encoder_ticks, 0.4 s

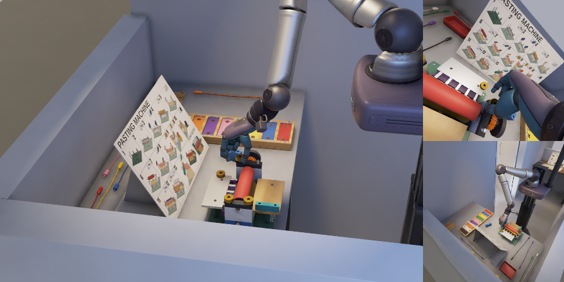R joints 42 79 32 116 10 -43 -52, 470 -23 132, 0 0 -100, 100 0 0, 16, tips 17 24 125, 15 68 126, 7 43 75, -10 40 66, -21 39 59. Torso joints 968. Base. Camera 208 1441 1156, 19 -82 -54, -98 -20 -3
2524,2944,2411,3366,2160,1561,1452,16,17,24,125,15,68,126,7,43,75,-10,40,66,-21,39,59,968,0,0,2048

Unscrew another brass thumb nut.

2553,2942,2400,3381,2127,1561,1458,14,14,26,124,15,68,125,6,43,75,-10,40,65,-21,39,59,968,0,0,2048
